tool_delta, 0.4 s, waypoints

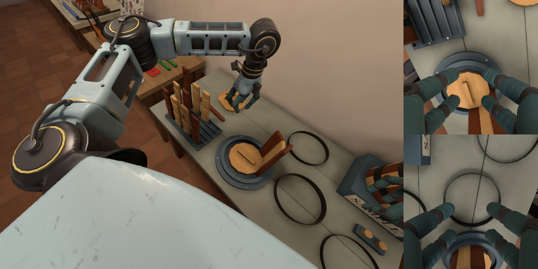R 454 386 25, -1 100 0, -63 0 -77, 35, tips 19 -26 131, 19 26 131, -19 26 131, -19 -26 131. L 144 381 355, 0 100 0, 90 0 44, 26, tips 18 21 131, 19 -21 131, -19 -21 131, -19 21 131. Base. Head 32 59. Camera 628, 0 86 51, 100 0 0

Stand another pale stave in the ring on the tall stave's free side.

R499500500500500500501t500500500i500500500m500500500r500500500 L649435504500500469499t500500500i500499500m500499500r500501500 B500500500
